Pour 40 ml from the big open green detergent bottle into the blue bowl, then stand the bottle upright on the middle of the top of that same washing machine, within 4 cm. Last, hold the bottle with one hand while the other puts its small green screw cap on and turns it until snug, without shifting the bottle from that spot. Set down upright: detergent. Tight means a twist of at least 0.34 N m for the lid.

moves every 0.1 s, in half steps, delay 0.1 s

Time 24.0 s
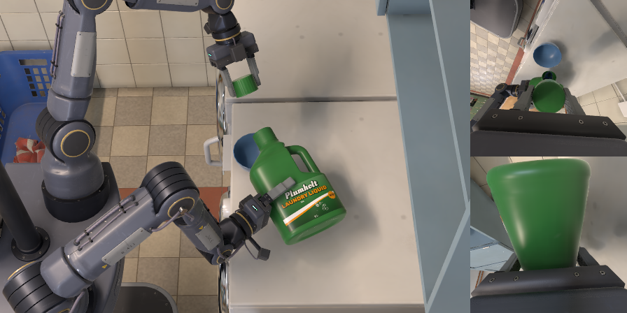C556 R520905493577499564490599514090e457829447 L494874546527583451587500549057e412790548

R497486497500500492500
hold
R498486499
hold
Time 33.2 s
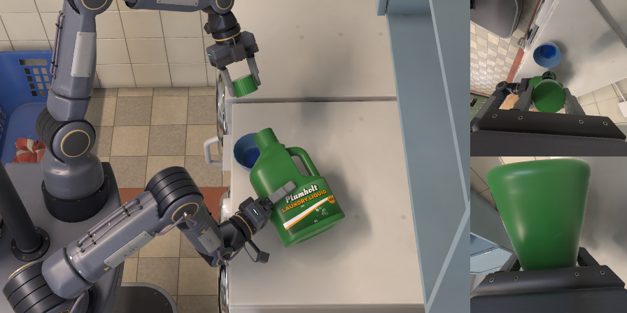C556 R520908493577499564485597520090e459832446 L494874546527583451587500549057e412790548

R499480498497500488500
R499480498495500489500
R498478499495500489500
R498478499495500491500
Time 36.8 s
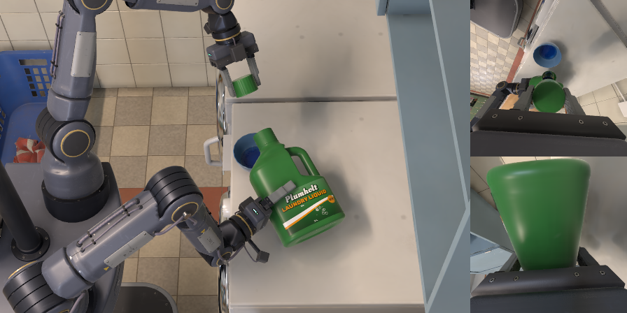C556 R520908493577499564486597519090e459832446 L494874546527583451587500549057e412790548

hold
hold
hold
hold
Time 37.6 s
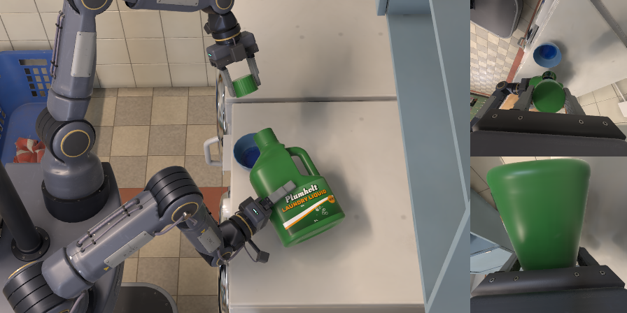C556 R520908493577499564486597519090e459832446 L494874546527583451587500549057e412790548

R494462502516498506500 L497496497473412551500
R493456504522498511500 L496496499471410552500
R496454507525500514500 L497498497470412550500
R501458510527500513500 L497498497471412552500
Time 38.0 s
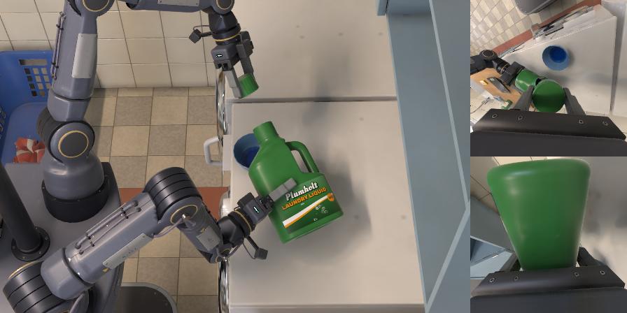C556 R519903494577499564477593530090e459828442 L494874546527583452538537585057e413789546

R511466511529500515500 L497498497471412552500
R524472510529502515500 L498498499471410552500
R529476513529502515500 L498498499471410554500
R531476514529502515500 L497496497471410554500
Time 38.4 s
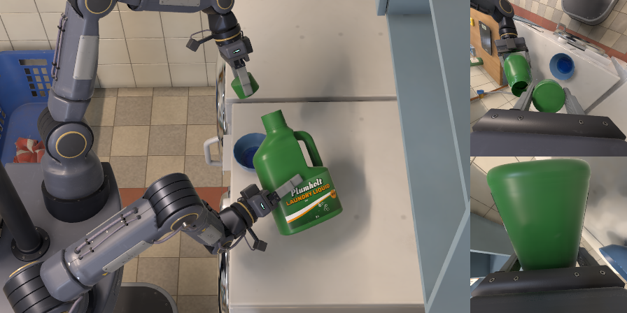C556 R521898496578498563464581546090e460825437 L494874545527583451474555579057e415789544

R533476514530502517500 L497496497471410552500
R532478512528502517500 L497496497474416547500
R533478514529502515500 L498494494486444533500
R533478514529502515500 L500490492503474518500
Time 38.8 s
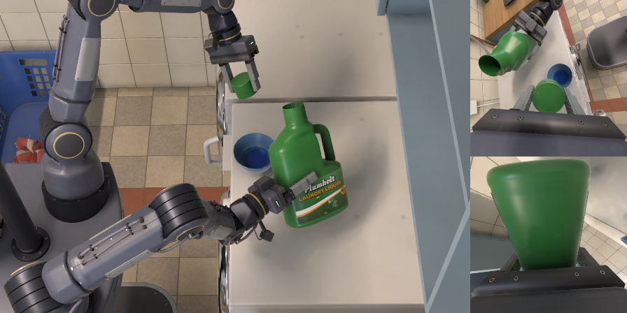C556 R529895500579497561452559565090e463827433 L494874545527583451412542522057e416788542

R533478514530502517500 L504482486514484515500
R532476512530502519500 L507474479519482517500
R531476514532502516500 L508470475522478519500
R533476514532504516500 L508470475522476521500
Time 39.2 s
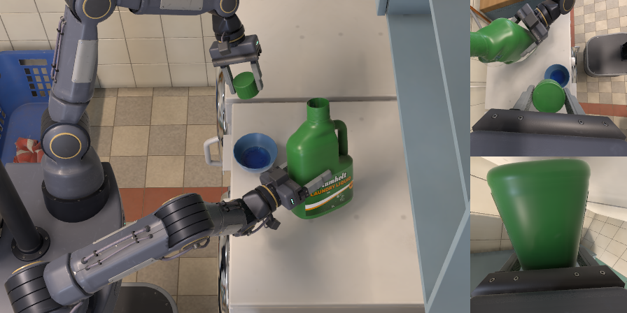C556 R537893503581498559445535576090e465830429 L496871543523589462404528508057e415786538

R531480514530502517500 L508470477522476521500
R529482513527502515500 L508470475523476523500
R524494512522502511500 L507466473523476523500
R518508512516502506500 L509466473520476521500
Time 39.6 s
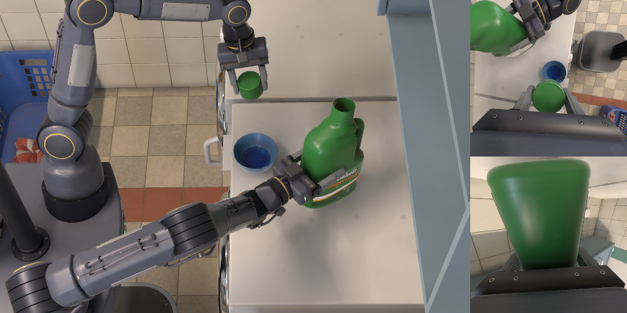C556 R545891506582498556444509582090e467835427 L498865538513597481401512494057e416785533

R510522506509500502500 L520468469515474517500
R501522502 L539472460509472510500
R491518496 L558472448499468504500
R483512490 L573474440492464500500
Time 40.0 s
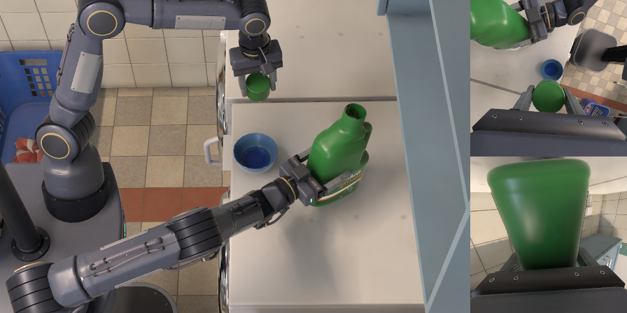C556 R548896508583498556444501583090e469841429 L503859532503600494403502475057e424786526

R480506487503500497500 L577478441491464496500
R477506486 L578482443490466494500
R480508487 L575488450490470493500
R485506490 L573494457490474493500
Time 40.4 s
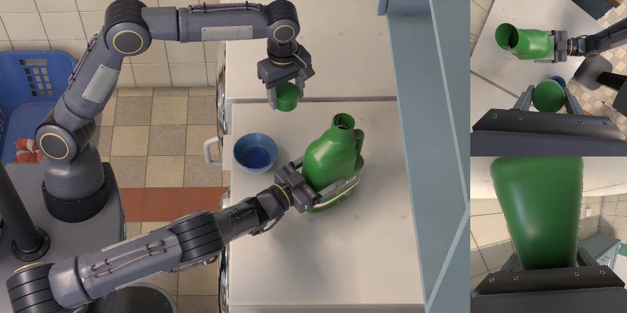C556 R544901506583498556444500583090e469842428 L520854520506599489413500451057e437792519

R488504493 L566500463490478493500
R491504496 L558504469492482492500
L544504477494486493500
L527502484497492497500
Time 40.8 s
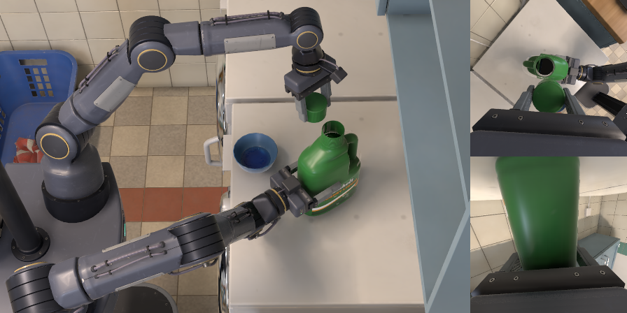C556 R542902504583497556444500583090e470843427 L535854512513598483422500437057e448800516

R496502499 L512498492499496498500
hold
hold
hold
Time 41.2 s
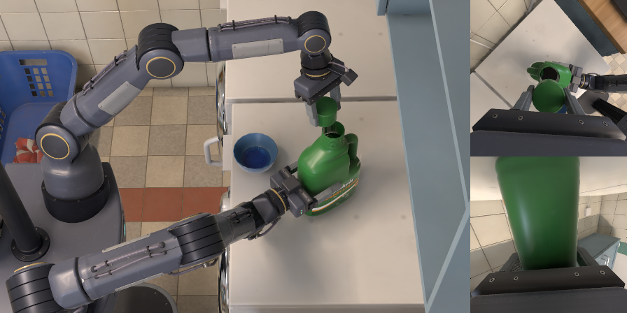C556 R542902504583497556444500583090e470843427 L539855510516597483425500434057e451803515

hold
hold
hold
hold
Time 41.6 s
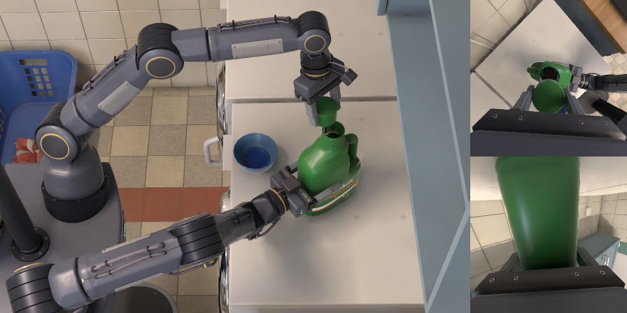C556 R542902504583497556444500583090e470843427 L539855510516597483425500434057e451803515

hold
hold
hold
L504502491
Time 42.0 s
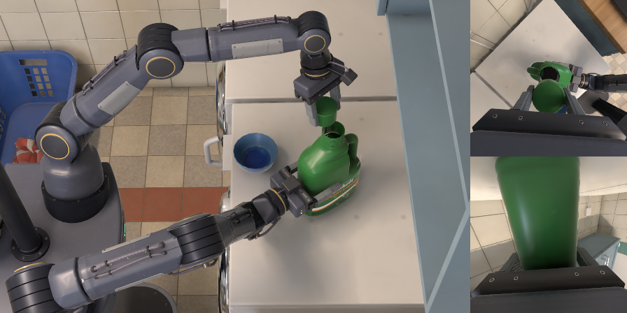C556 R542902504583497556444500583090e470843427 L539855510516597483425500434057e451803515

L510504483
L520508474
L522510469
L516512477
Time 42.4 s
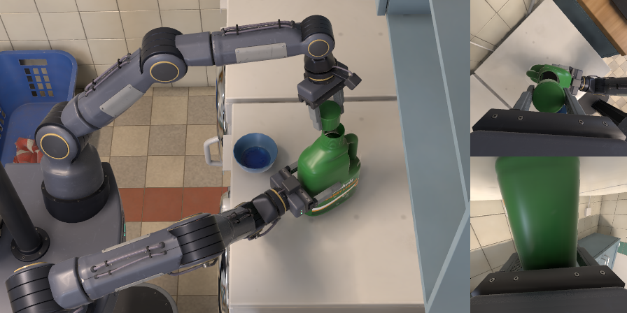C556 R542902504583497556444500583090e470843427 L542856507516597483425500434057e454806513

L506510486
L501512496
L498512499
L498512499
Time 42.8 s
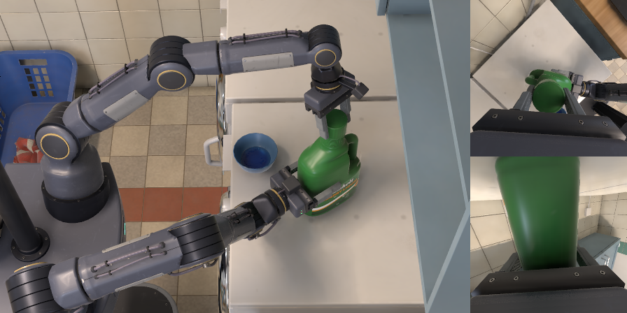C556 R542902504583497556444500583090e470843427 L545858504515597483425500434057e457809511

L498506499
L498502499
L496500499
hold
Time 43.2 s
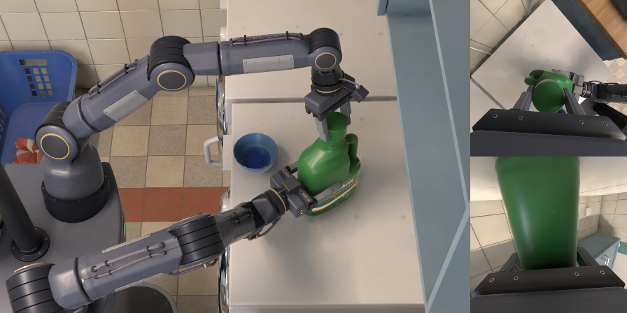C556 R542902504583497556444500583090e470843427 L545861504516597483425500434057e457809511

hold
L498508499
L498520499
L496526499
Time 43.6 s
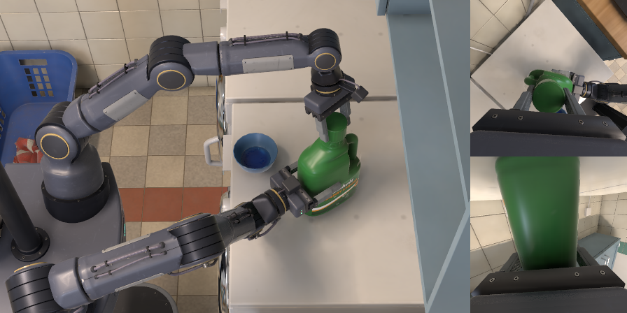C556 R542902504583496556444500583090e470843427 L545861504516597483425500434057e457808511

L496526499
L496520499
L498512499
hold
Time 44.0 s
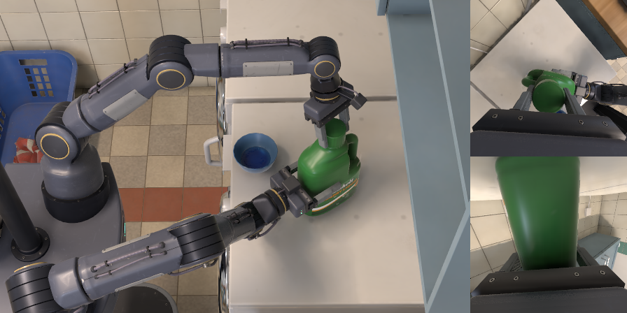C556 R542902504583496555444500583090e470843427 L545867504515597483425500434057e457808511

hold
hold
hold
hold
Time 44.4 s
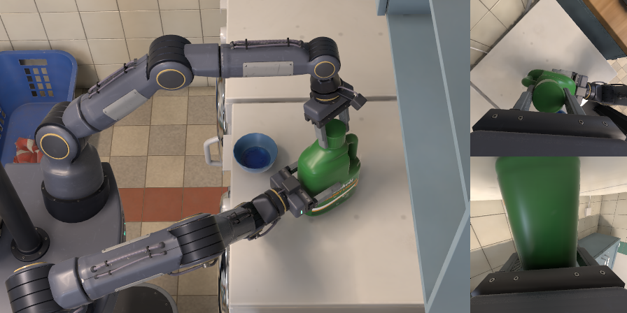C556 R542902504583496555444500583090e470843427 L545867504516597482425500434057e457808511

hold
hold
hold
hold
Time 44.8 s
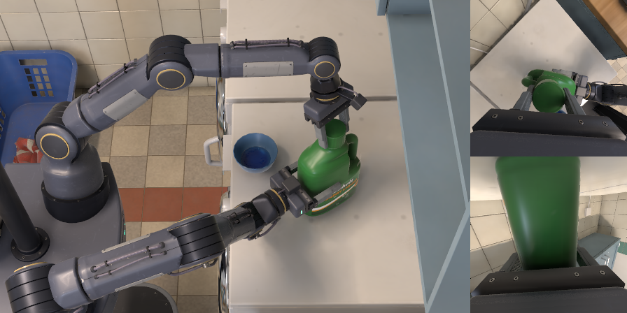C556 R542902504583496555444500583090e470843427 L545867504516597482425500434057e457808511

L497500497500500500514
hold
L498504499505500505500
L496508499511500509500
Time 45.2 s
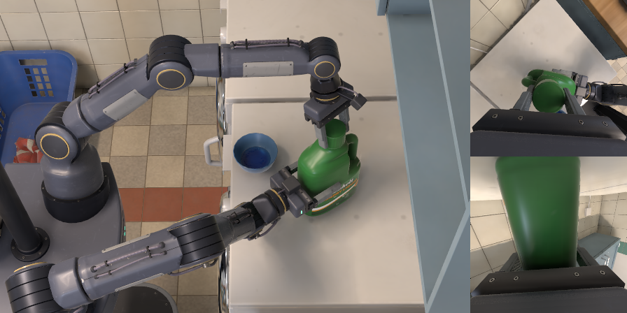C556 R542902504583496555444500583090e470843427 L545867504516597482425500434059e457808511

L494510502516500514500
L493510504519500517500
L495512504519500515500
L494510502516500512500
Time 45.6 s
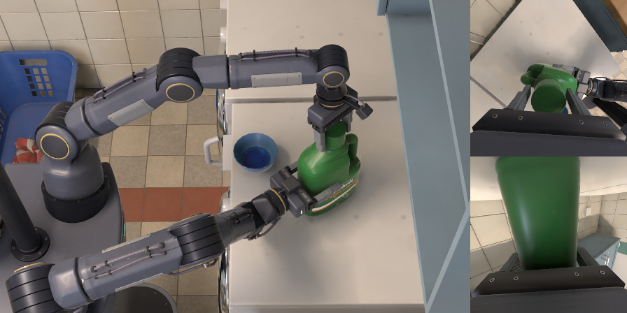C556 R542902504583496555444500583090e470843427 L544870505506600493425500434071e462816507

hold
hold
hold
hold
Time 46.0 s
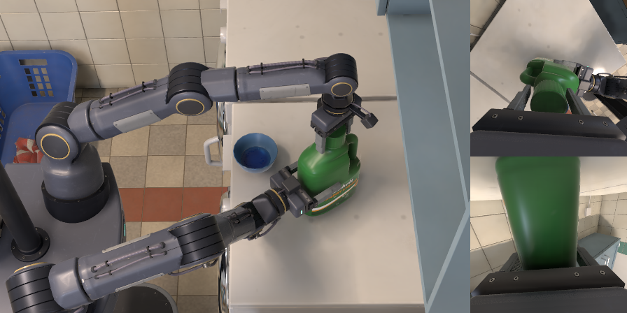C556 R542902504583496555444500583090e470843427 L544871505500600500425500434071e466822505

L496500499
L494500500
hold
hold
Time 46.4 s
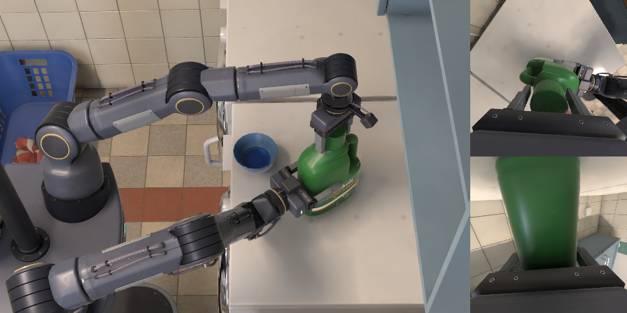C556 R542902504583496555444500583090e470843427 L544871505500600500425500434071e465821505

hold
L498500499500500500460
L496500499500500500460
L496498499500498500460
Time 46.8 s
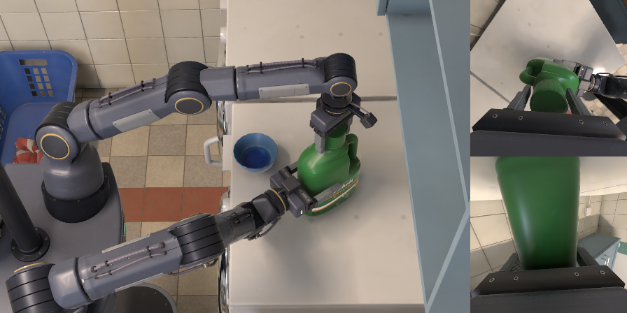C556 R542902504583496555444500583090e470843427 L544871505500600500425500434071e465821505

hold
L496500499500500500460
L496500499500502500490
L496500499500500500490
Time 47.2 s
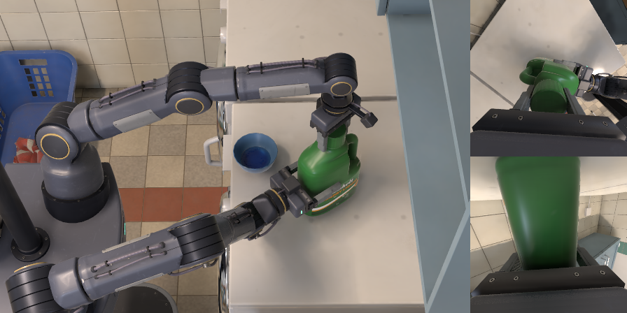C556 R542902504583496556444500583090e470843427 L544871505500600500425500433057e465821505

L496500499500500500490
hold
hold
hold
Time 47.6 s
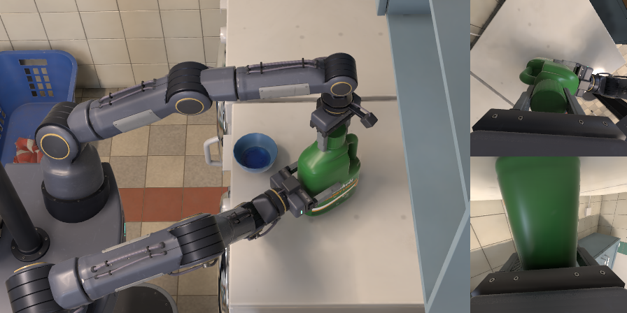C556 R542902504583496556444500583090e470843427 L544871505500600500425500434057e465822505

hold
hold
L496504499
L496508499500508500500
